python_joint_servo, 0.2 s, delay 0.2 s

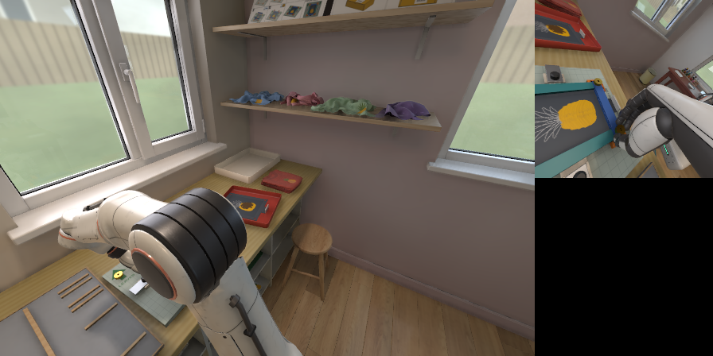R joints -18 16 101 -60 113 109, 504 33 864, 1 -1 -100, -54 -84 0, 16, tips 22 47 176, 33 84 178, 9 83 177, -14 61 79, -31 59 72. Torso joints 359. Base. Camera 8 96 1452, 64 -59 -49, -68 -73 0
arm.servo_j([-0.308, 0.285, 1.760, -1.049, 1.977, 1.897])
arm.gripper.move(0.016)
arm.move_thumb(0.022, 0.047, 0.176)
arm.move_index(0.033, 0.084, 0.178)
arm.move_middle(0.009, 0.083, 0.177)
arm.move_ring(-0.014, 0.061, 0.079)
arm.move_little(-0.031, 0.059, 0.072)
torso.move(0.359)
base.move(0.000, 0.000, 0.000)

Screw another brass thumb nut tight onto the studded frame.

arm.servo_j([-0.131, 0.436, 1.546, -0.845, 2.277, 2.281])
arm.gripper.move(0.001)
arm.move_thumb(0.024, 0.064, 0.171)
arm.move_index(0.032, 0.075, 0.175)
arm.move_middle(0.009, 0.076, 0.174)
arm.move_ring(-0.015, 0.062, 0.079)
arm.move_little(-0.030, 0.059, 0.073)
